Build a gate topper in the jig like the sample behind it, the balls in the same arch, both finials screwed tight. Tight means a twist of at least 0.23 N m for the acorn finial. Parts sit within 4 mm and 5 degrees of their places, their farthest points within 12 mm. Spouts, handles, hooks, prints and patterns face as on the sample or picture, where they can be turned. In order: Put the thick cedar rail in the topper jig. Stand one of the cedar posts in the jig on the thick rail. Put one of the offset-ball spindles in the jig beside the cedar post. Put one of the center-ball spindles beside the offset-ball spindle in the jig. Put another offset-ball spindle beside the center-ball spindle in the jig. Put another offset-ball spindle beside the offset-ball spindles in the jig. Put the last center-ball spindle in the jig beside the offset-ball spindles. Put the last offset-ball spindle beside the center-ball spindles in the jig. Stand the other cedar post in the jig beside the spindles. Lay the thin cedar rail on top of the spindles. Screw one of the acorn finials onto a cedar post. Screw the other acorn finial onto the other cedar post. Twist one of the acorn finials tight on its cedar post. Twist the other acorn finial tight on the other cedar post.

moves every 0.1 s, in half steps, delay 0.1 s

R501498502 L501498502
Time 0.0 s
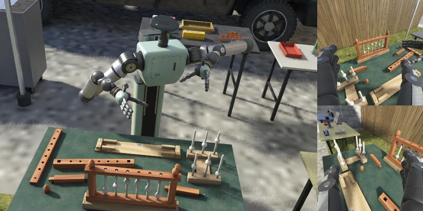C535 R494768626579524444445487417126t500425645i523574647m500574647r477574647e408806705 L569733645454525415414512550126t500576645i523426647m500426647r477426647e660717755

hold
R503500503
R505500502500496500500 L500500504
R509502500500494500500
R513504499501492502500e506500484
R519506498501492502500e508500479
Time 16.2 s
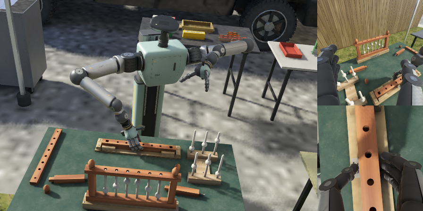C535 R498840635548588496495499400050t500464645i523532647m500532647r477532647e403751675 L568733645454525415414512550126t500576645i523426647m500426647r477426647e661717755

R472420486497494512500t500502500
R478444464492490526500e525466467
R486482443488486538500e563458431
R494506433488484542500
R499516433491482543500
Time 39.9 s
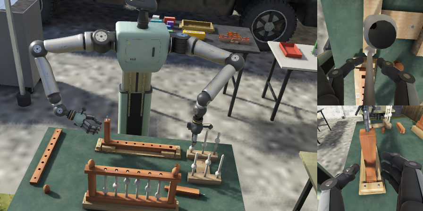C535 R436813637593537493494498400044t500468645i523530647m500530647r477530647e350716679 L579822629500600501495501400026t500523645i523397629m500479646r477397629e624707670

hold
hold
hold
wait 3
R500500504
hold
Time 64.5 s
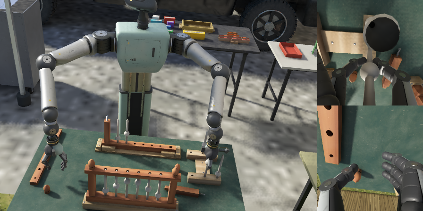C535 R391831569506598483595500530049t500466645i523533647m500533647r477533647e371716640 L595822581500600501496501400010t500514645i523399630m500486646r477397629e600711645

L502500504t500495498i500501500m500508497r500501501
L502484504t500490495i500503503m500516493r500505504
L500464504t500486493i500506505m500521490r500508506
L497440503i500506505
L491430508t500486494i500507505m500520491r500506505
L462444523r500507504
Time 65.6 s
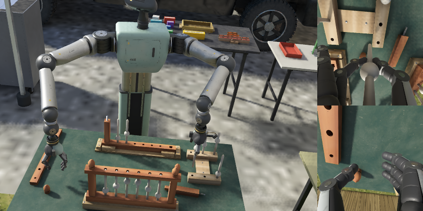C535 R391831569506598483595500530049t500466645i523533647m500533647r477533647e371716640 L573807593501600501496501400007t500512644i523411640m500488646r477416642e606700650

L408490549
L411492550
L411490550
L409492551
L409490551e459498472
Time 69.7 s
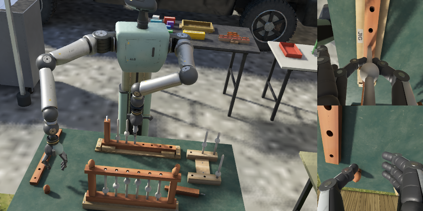C535 R391831569506598483595500530049t500466645i523533647m500533647r477533647e371716640 L493819635501600500496500400007t500512644i523411640m500487646r477421645e557711630

hold
L504524505t500490496m500516493r500501500
L504522505t500497499m500506498
L504520505t500501500m500500501r500499500
L504516505m500499500r500499500
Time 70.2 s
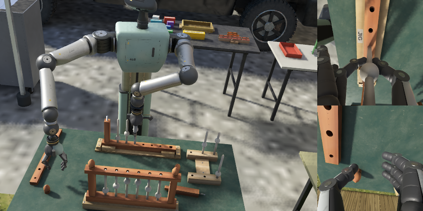C535 R391831569506598483595500530049t500466645i523533647m500533647r477533647e371716640 L493819635501600500496500400008t500513644i523411640m500486646r477422645e557711630

L504514505t500501500e496500500
L504510505t500501500e496500500
L504508505t500503500m500498500
L502504505t500509500i500496497m500493500r500492496
L503502503t500513500i500491493m500489500r500487492
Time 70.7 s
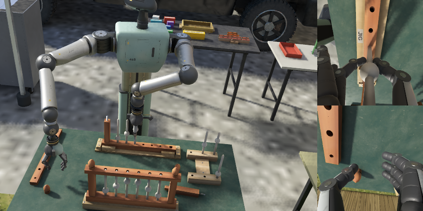C535 R391831569506598483595500530049t500466645i523533647m500533647r477533647e371716640 L493819635501600500496500400016t500516644i523410640m500483646r477419644e557710630

L503496503t500513500m500488500r500483489
L502480504t500510500i500494495r500485489
L502458504r500489492
L502430504i500496497r500494495
L502406504i500495496r500497497
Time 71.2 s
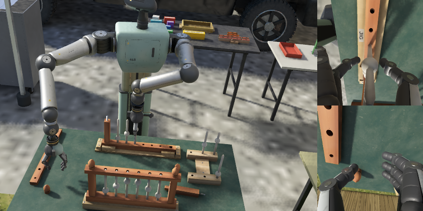C535 R391831569506598483595500530049t500466645i523533647m500533647r477533647e371716640 L493810635500600500496500400041t500530645i523407637m500471646r477399631e558705630

L503394503i500490491e506414508
L510400502i500492493m500500501e508402514
L544430500r500499499e541430519
L584468498i500497498
L607488495i500496497
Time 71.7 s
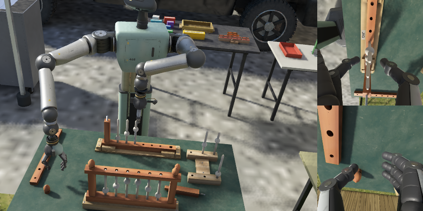C535 R391832569506598483595500530049t500466645i523533647m500533647r477533647e371716640 L502790635501600500496500400041t500530644i523399631m500471647r477398629e569686634

L609494496i500498498
L609496496
L608496496i500499499e593492547
L608496496
L608494498i500497497
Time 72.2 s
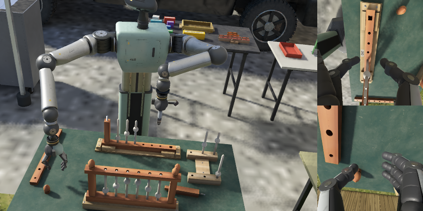C535 R391831569506598483595500530049t500466645i523533647m500533647r477533647e371716640 L531788633500600500496500400041t500530644i523399631m500471647r477398629e596684646

L608496498
L608496496
L607496495e568498571
L609496496
L608494496
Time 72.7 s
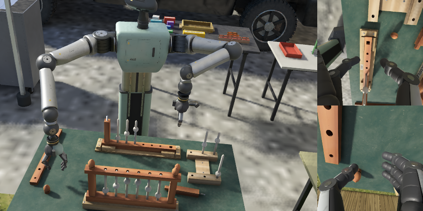C535 R391831569506598483595500530049t500466645i523533647m500533647r477533647e371716640 L560787631500600501496501400041t500530644i523399631m500471647r477398629e618685666

L606494497
L608496496
L609496496
L608496496e527508556
L606496497
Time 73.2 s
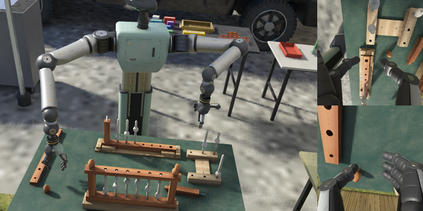C535 R391831569506598483595500530049t500466645i523533647m500533647r477533647e371716640 L589786629500600501496501400041t500530644i523399631m500471647r477398629e630689685

L605498495
L603504496
L584528498
L558556498
L530576500
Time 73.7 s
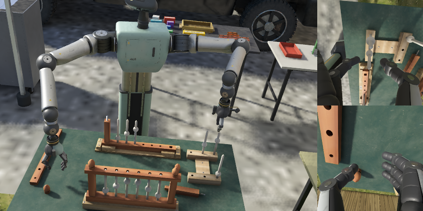C535 R391831569506598483595500530049t500466645i523533647m500533647r477533647e371716640 L613793628500600501496501400041t500530644i523399631m500471647r477398629e634695693

L507582501
L499586503e496546476
L499584503e498552481
L500574504e497546484
L499560503e495532483
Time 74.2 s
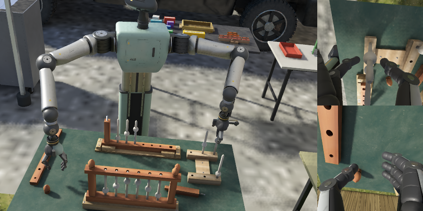C535 R391831569506598483595500530049t500466645i523533647m500533647r477533647e371716640 L614815628500600502496502400041t500530644i523399631m500471647r477398629e633705688

L499544503
L498530501
hold
L499504503
hold
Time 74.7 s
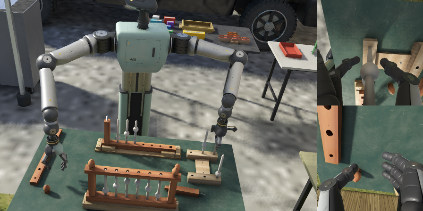C535 R391831569506598483595500530049t500466645i523533647m500533647r477533647e371716640 L614822628500600501496501400041t500530644i523399631m500471647r477398629e632708686

hold
Lt500499501i500498498m500502500
L501502502t500496501m500506500
Lt500496500
Lt500495500m500506500
Lt500494500m500506500
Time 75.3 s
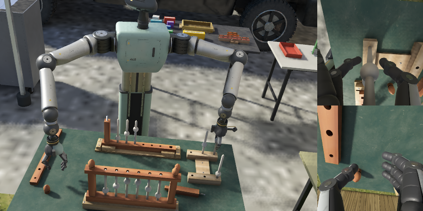C535 R391831569506598483595500530049t500466645i523533647m500533647r477533647e371716640 L614822628500600501496501400033t500527645i523400632m500476647r477398629e632709686

Lm500506500
Lt500495500m500506500
Lt500495500m500506500
Lt500495500m500506500
Lt500495500m500506500
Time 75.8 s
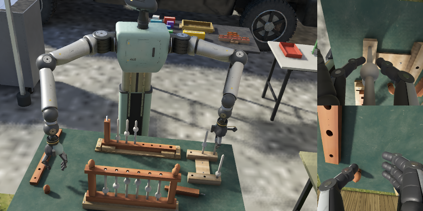C535 R391831569506598483595500530049t500466645i523533647m500533647r477533647e371716640 L614822628500600501496501400018t500520645i523400632m500485647r477398629e632709686

Lt500495500m500506500
Lt500495500m500501499
Lt500495500
Lt500495500
Lt500497499m500508498
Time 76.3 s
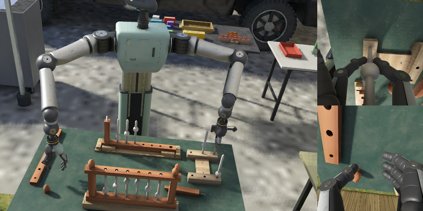C535 R391831569506598483595500530049t500466645i523533647m500533647r477533647e371716640 L614822628500600501496501400010t500514645i523400632m500486647r477398629e632709686

L499498503t500493496i500501500m500517493r500503503
L500480504t500488494i500503503m500524489r500505504
L501458502t500486493i500506504m500524488r500506505
L498428501i500505504r500506505
L495404498i500506504r500506505
L485392491i500507504m500523489r500507505
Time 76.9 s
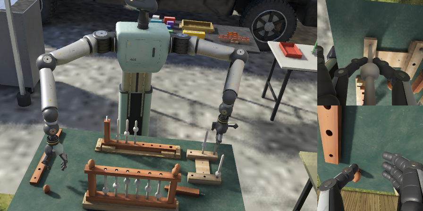C535 R391831569506598483595500530049t500466645i523533647m500533647r477533647e371716640 L614811628500600501496501400007t500513645i523407637m500489647r477404635e634704691

L471396484i500505503r500507504
L451414473i500506503r500507504e487462466
L435428461i500507504r500507504e474448441
L420454452r500507504e465454426
L409478448i500505503r500507504e453460413
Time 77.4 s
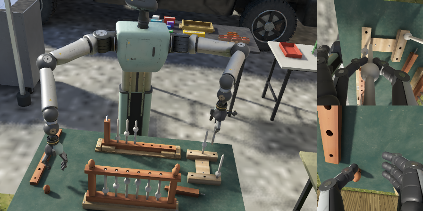C535 R391831569506598483595500530049t500466645i523533647m500533647r477533647e371716640 L603788621500600501496501400007t500513645i523417643m500489647r477415641e630694682

L405496448r500506503e448468411
L408506449e445482415
L403512458
L400512467
L398512481
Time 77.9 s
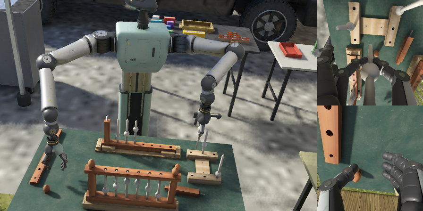C535 R391831569506598483595500530049t500466645i523533647m500533647r477533647e371716640 L577789607501600501496501400006t500513645i523420645m500489647r477421645e615690660

L395514496
L396514511
L395514524e446506452
L399514533
L402512541
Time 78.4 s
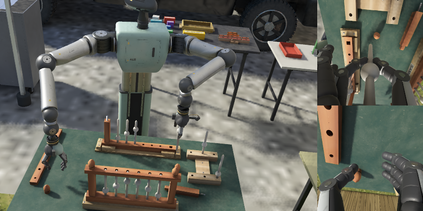C535 R391831569506598483595500530049t500466645i523533647m500533647r477533647e371716640 L548793609501600501496501400006t500513645i523420645m500489647r477422645e601691647

L404512549
L407514556
L412512558
L416512563e435510467
L417510565
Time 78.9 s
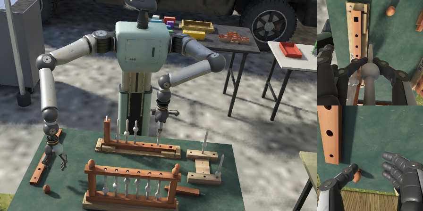C535 R391832569506598483595500530049t500466645i523533647m500533647r477533647e371716640 L523797622501600500496500400006t500513645i523420645m500489647r477422645e586695638

L423510564
L439508551
L462504534e458498488
L482502519e473490494
hold
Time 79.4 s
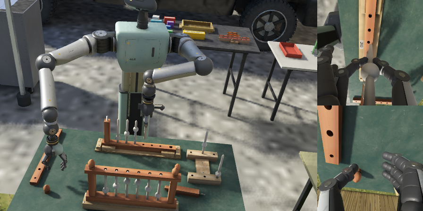C535 R391832569506598483595500530049t500466645i523533647m500533647r477533647e371716640 L507799635501600500496500400006t500513645i523420645m500489647r477422645e572696633

hold
hold
hold
hold
hold
L501498502
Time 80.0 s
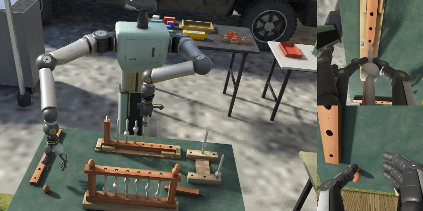C535 R391831569506598483595500530049t500466645i523533647m500533647r477533647e371716640 L506799635501600500496500400006t500513645i523420645m500489647r477422645e572696633

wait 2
L502516504
L502536504502498499500
L502548505
L503548503
L503538503
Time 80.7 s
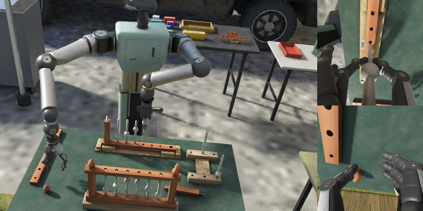C535 R391832569506598483595500530049t500466645i523533647m500533647r477533647e371716640 L507807635501600502497502400006t500513645i523420645m500489647r477422645e571703632

L502524504
L502518505
L501514502
L501508502
hold
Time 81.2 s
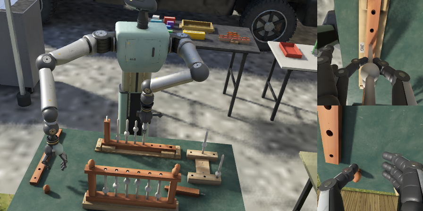C535 R391831569506598483595500530049t500466645i523533647m500533647r477533647e371716640 L507813635501600501497501400006t500513645i523420645m500489647r477422645e570706632

hold
L503512503
L503524503
L503534503
L503538503
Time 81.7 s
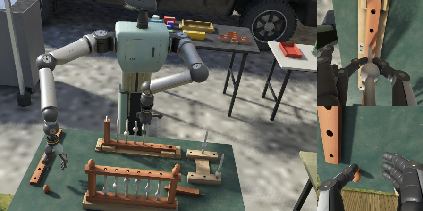C535 R391831569506598483595500530049t500466645i523533647m500533647r477533647e371716640 L507816635501600501497501400006t500513644i523420645m500489647r477422645e570708632

L503538503
L502534504
L503526503
hold
hold
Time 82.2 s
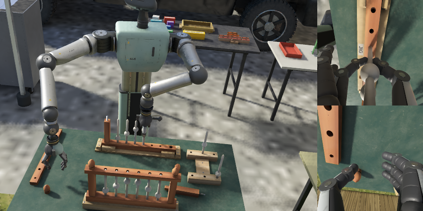C535 R391831569506598483595500530049t500466645i523533647m500533647r477533647e372716639 L506819635501600501496501400006t500513644i523420645m500489647r477422645e570711632

hold
L504522505t500493497m500512495
L504520505t500501500m500501500
L504516505m500499500
L504514505t500501500
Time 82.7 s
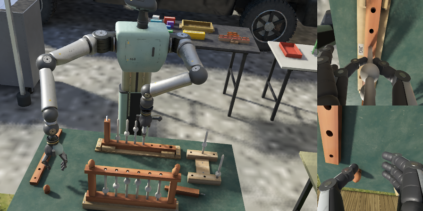C535 R391832569506598483595500530049t500466645i523533647m500533647r477533647e372716639 L506819635501600501497501400009t500514644i523420645m500487647r477422645e570710632

L504512505
L504508505t500501500m500499500
L503506503t500505500i500498499m500495500r500498499
L503502503t500510500i500488493m500490499r500488493
L503500503t500513500i500483489m500488499r500484491
L502496504t500513500i500484489m500489500r500484490
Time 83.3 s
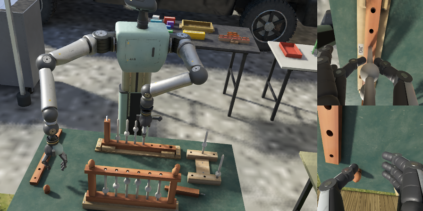C535 R391831569506598483595500530049t500466645i523533647m500533647r477533647e371716640 L507819635501600501497501400022t500521644i523414642m500481646r477415642e570710632

L502478504t500508500i500489491m500492500r500487491e497482499
L502456504i500492494r500491493e504464500
L501426502i500495496m500498500e510446502
L501404502r500498498
L504392500
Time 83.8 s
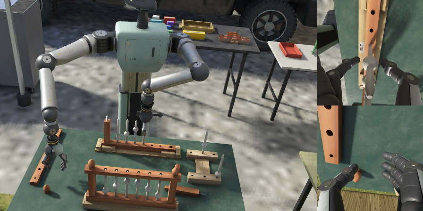C535 R391831569506598483595500530049t500466645i523533647m500533647r477533647e371716640 L507807635501600501497501400041t500530645i523398630m500471646r477398630e572699632

L513398501i500498498r500499499e517408519
L550436500r500497497e541426528
L588476496e577466536
L609500496e597494542
L615504493e601500550
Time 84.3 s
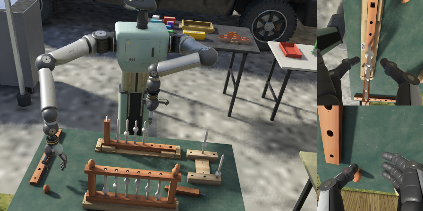C535 R391831569506598483595500530049t500466645i523533647m500533647r477533647e371716640 L519790634501600501497501400042t500530645i523400631m500471646r477400631e588685641

L611504495e591504554
L612502497e586504561
L608502496e581504565
L608504496e573510566
L611504493
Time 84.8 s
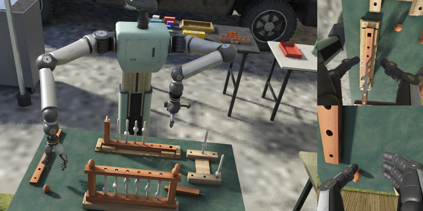C535 R391831569506598483595500530049t500466645i523533647m500533647r477533647e371716640 L549791632500600502497502400042t500530645i523399631m500471646r477400631e612686658

L611504493
L611502495
L609502496
L609502496
L605506495
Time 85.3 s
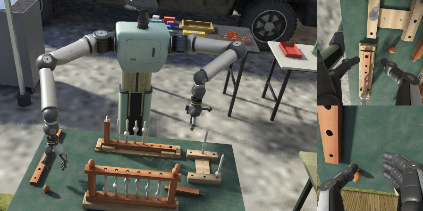C535 R391831569506598483595500530049t500466645i523533647m500533647r477533647e371716640 L579792630500600502497502400042t500530645i523399631m500471646r477400631e627691678

L592520497
L571538497
L539562500
L512578501e500542485
L499580503e495550478
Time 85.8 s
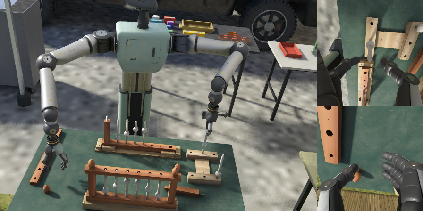C535 R391831569506598483595500530049t500466645i523533647m500533647r477533647e371716640 L597803629500600502497502400042t500530645i523399631m500471646r477400631e631699683

L499570503
L500552504
L500532504e499520492
L499514503e498514495
Le496508495
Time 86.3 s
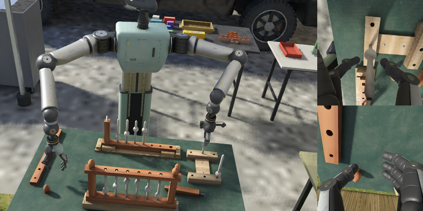C535 R391831569506598483595500530049t500466645i523533647m500533647r477533647e371716640 L597817629501600502497502400042t500530645i523399631m500471646r477400631e630706680

hold
hold
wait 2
L500500504t500497500i500498498m500503500r500498498
L501502502t500496500m500504500
L501502502t500496500m500504500
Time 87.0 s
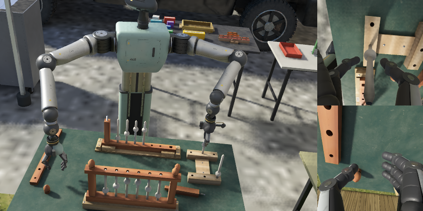C535 R391831569506598483595500530049t500466645i523533647m500533647r477533647e371716640 L597818629501600502497502400039t500529645i523400631m500472646r477400631e630706681

Lt500496500m500504500
Lt500496500m500504500
Lt500496500m500504500
Lt500496500m500504500
Lt500496500m500504500
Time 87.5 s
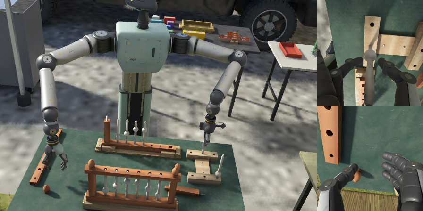C535 R391831569506598483595500530049t500466645i523533647m500533647r477533647e371716640 L597818629501600502497502400028t500524644i523400632m500478646r477400632e630706680

Lt500496500m500504500
Lt500496500m500504500
Lt500496500m500504500
Lt500496500m500504500
Lt500496500m500504500
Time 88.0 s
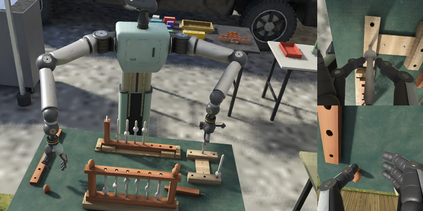C535 R391831569506598483595500530049t500466645i523533647m500533647r477533647e371716640 L597818629501600502497502400017t500518644i523400632m500484646r477400632e630706680

Lt500496500m500504500
Lt500496500m500504500
L499496503t500496500m500504500
L499478503t500497499i500498498m500507498r500498498
L499456503t500493497i500501501m500514494r500501501
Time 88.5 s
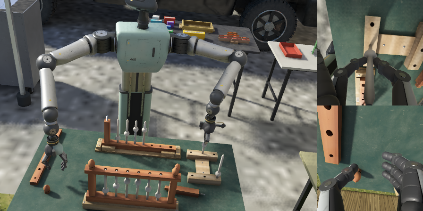C535 R391831569506598483595500530049t500466645i523533647m500533647r477533647e371716640 L597816629501600502497502400009t500514645i523400632m500488647r477400632e630706681

L495438502t500489494i500504504m500519490r500504503
L484428503t500488494i500506505r500506505
L448446505t500486494i500507505m500521490r500507505
L412468508i500506505r500507505e477484453
L393484510i500505503e467486434
